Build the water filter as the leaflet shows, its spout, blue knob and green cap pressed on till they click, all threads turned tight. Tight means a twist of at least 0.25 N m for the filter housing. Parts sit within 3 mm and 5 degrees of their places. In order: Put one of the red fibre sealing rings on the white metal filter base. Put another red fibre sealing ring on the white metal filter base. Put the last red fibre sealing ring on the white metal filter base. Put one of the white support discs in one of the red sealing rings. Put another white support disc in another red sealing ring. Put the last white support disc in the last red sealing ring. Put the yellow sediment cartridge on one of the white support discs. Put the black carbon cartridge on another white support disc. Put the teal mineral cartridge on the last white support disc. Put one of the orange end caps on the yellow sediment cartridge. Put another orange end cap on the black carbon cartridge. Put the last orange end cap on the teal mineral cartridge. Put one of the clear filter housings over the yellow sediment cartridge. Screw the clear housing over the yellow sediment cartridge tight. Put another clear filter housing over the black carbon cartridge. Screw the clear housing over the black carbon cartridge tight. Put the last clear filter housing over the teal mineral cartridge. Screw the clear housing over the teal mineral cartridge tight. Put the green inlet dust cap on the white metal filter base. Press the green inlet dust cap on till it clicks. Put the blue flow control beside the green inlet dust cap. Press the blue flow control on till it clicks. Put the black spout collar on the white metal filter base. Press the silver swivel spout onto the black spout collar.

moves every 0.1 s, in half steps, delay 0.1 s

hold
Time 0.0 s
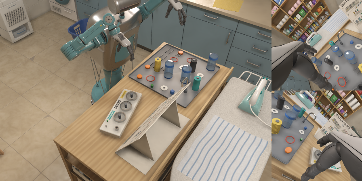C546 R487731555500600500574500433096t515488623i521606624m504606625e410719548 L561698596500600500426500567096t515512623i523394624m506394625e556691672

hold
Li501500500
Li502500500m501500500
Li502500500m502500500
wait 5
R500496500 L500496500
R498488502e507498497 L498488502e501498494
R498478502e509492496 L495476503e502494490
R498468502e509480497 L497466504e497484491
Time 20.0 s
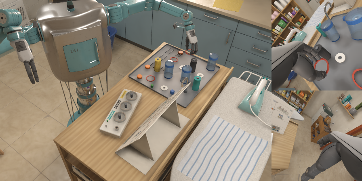C546 R395673452500600500542500409096t515488623i521606624m504606625e331673477 L591754594500600500460500592040t515482624i523428625m506425625e522697650

L421460429500536502500e495502503
L418470426500536502500
L416480426500536502500
L414490425500536502500
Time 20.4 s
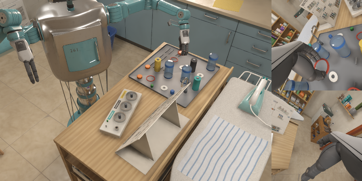C546 R396673452500600500542500409096t515488623i521606624m504606625e330672477 L574745580500600500486500599040t515482624i523428625m506425625e521696651

L414496423500536502500
L414500423500536502500e522496480
L414502423500536502500e527498472
L414504423500536502500e533494465
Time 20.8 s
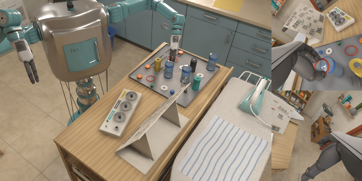C546 R395673452500600500542500409096t515488623i521606624m504606625e330673477 L556745564499600501512499599040t515481624i523428625m506425625e524694648

L414504423498534502500e536490458
L414506425498534502500e540486448
L414506425500536502500e544486437
L414506423500536500500
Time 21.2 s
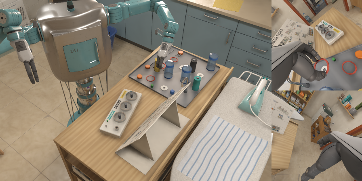C546 R395673452500600500542500409096t515488623i521606624m504606625e331673477 L538746548499600501537500593040t515482624i523428625m506425625e532692639

L414506423498536500500
L414506425498536502500
L414508425500536502500
L416512426500534502500
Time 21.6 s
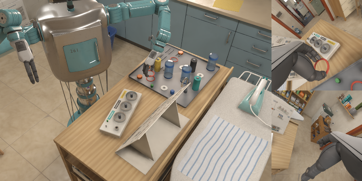C546 R395673452500600500542500409096t515488623i521606624m504606625e331673477 L520747532499600501560500580040t515482624i523428625m506425625e541689622

L418520426500534502500e521486382
L419530428498536502500e512490380
L428550436498536502500e501500380
L439568446500534502500e493522393
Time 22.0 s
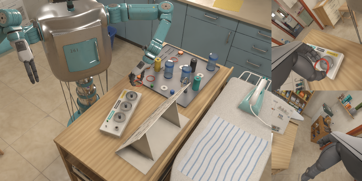C546 R396673452500600500542500409096t515488623i521606624m504606625e331673477 L503752516498600501579501562040t515481624i523428625m506425625e546686597

L462572465498528500500e490532423
L480562484498520500500e492528456
L494538497
L500514500
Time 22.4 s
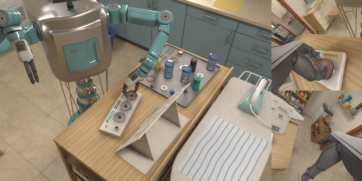C546 R395673452500600500542500409096t515488623i521606624m504606625e331673477 L495766510498600502589501547040t515482624i523428625m506425625e544691579

hold
hold
hold
L502502502
L501504504
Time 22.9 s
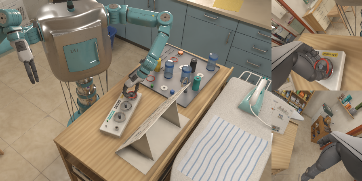C546 R396673452500600500542500409096t515488623i521606624m504606625e331673477 L495767510498600501589501547040t515482624i523428625m506425625e544692579

L499504504
L500504502
L500508500
L500508500
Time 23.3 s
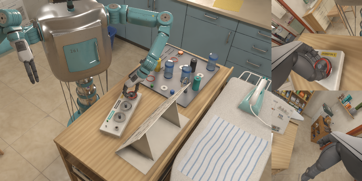C546 R395673452500600500542500409096t515488623i521606624m504606625e331673477 L496768511498600501588501547040t515482624i523428625m506425625e544693579

L500506500
L500502500
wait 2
Lt500491498i500503499m500505498
Lt500497500i500497500m500500499
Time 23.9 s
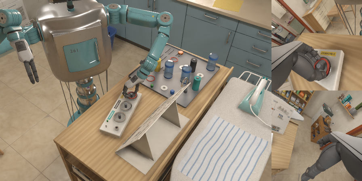C546 R396673452500600500542500409096t515488623i521606624m504606625e331673477 L495769511498600501588501547040t515482624i523428625m506425625e544693579

Lt500505500i500491500m501494500
Lt500508500i500489500m501493500
Lm500493500
Lm500497500
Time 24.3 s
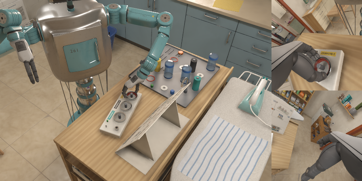C546 R396673452500600500542500409096t515488623i521606624m504606625e331673477 L495769511498600501588501547052t515486624i523419625m507419625e544693579

hold
hold
L500492500
L502478502500498500500
L511470516500492500500
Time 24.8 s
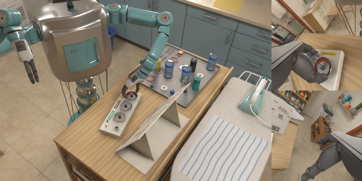C546 R396673452500600500542500409096t515488623i521606624m504606625e331673477 L495768511498600501588501547057t515489624i523417625m506417625e544693579

L529470544500484500500
L545480567500476500500
L554494581500472500500
L558506586500470498500
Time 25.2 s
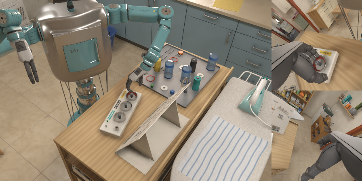C546 R396673452500600500542500409096t515488623i521606624m504606625e331673477 L502763521498600501581501558057t515489624i523417625m506417625e546690592

L557510588500470498500
L557510590500470498500
L559510590500470500500
L559514588500472500500
